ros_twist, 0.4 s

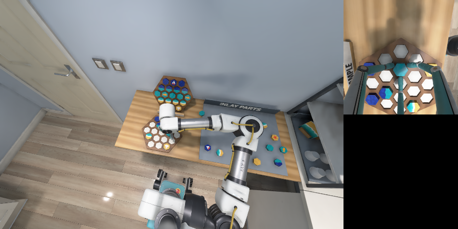R 426 113 28, 0 -1 -100, -91 41 -1, 42, tips 0 -28 199, 24 13 199, -23 13 199. Base. Camera 131 13 879, 46 13 -88, 26 -97 0

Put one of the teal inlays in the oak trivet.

twist: {linear: {x: 0.006, y: -0.021, z: 0.058}, angular: {x: 0.00, y: 0.00, z: 0.00}}
gripper: {position: 0.045}
thumb: {thumb_x: 0.000, thumb_y: 0.000, thumb_z: 0.000}
index: {index_x: 0.000, index_y: 0.000, index_z: 0.000}
middle: {middle_x: 0.000, middle_y: 0.000, middle_z: 0.000}
cmd_vel: {linear: {x: 0.000, y: 0.000}, angular: {z: 0.000}}
